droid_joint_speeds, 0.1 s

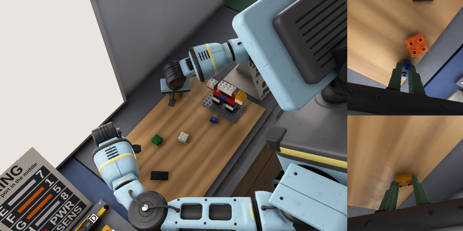R joints 112 -2 -99 48 71 -81 -77, 655 -45 755, 21 -23 -95, 75 66 0, 31. L joints 108 39 -87 65 -98 81 -134, 627 332 752, -1 1 -100, -33 94 1, 15. Torso joints 347. Base. Camera 153 535 1741, 37 -41 -83, -79 -61 -6

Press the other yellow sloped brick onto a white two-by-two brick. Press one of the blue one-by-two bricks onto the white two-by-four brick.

[0.05, 0.03, 0.03, 0.07, 0.01, -0.06, 0.01, 1.00, 0.00, 0.00, 0.00, 0.00, 0.00, 0.00, 0.00, 1.00, 0.000, 0.000, 0.000, 0.00]
